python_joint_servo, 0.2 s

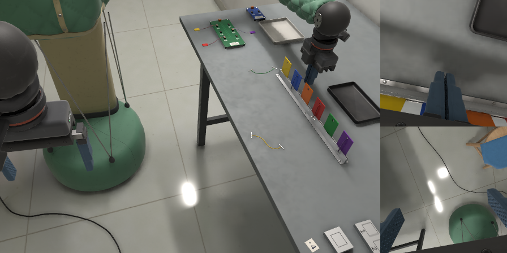R joints 93 9 -79 72 -90 101 -117, 873 133 258, 0 0 -100, 0 -100 0, 110. L joints -34 68 43 105 74 -101 -84, 492 801 41, 0 0 -100, 99 12 0, 1. Torso joints 584. Camera 1208 295 695, -66 12 -74, 17 99 2
right.servo_j([1.631, 0.160, -1.385, 1.255, -1.579, 1.770, -2.042])
right.gripper.move(0.110)
left.servo_j([-0.588, 1.187, 0.751, 1.826, 1.288, -1.761, -1.468])
left.gripper.move(0.001)
torso.move(0.584)

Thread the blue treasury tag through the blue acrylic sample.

left.servo_j([-0.588, 1.187, 0.751, 1.825, 1.289, -1.761, -1.469])
left.gripper.move(0.013)
